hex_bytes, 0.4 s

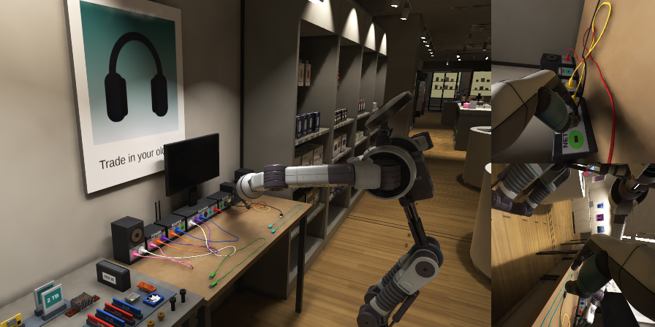R 578 696 2095, -75 66 -8, 0 -11 -99, 16, tips 21 33 153, 23 84 155, 9 54 92. L -93 776 2090, -63 65 42, -43 15 -89, 5, tips 18 -39 153, 24 -73 154, 9 -56 79. Base. Camera 835, 0 24 97, 100 -1 0

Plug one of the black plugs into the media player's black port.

800800800800800800DD580080080080080080080080080080B7F37F57CC803842FFF80080080080180C8028008008007FE800803
